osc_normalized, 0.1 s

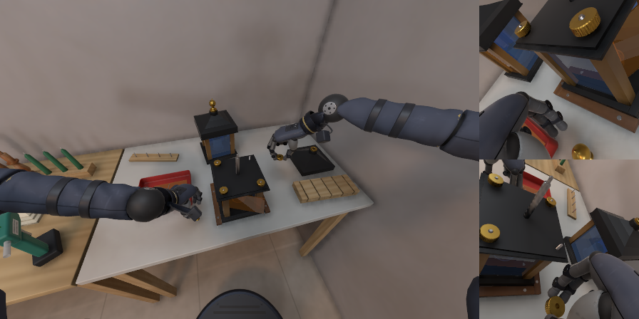R 552 -145 187, 0 0 -100, 32 95 0, 18, tips 14 30 124, 24 62 125, 6 63 125, -10 43 56, -22 42 51. L 410 160 78, 0 0 -100, -97 26 0, 40, tips 15 -20 124, 24 -74 126, 6 -74 125, -10 -40 66, -22 -39 59. Base. Head 0 45. Camera 131 0 589, 71 0 -70, 0 -100 0

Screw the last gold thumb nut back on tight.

[0.002, 0.046, 0.045, -0.010, -0.008, 0.198, 0.93, 0.000, -0.013, 0.006, 0.000, 0.000, 0.006, 0.000, 0.011, 0.006, 0.000, 0.000, 0.000, 0.000, 0.000, 0.000, 0.000, 0.000, 0.000, 0.000, 0.000, 0.000, 0.18, 0.000, 0.000, 0.000, 0.000, 0.000, 0.000, 0.000, 0.000, 0.000, 0.000, 0.000, 0.000, 0.000, 0.000, 0.000, 0.000, 0.000, 0.000, 0.000, 0.000]
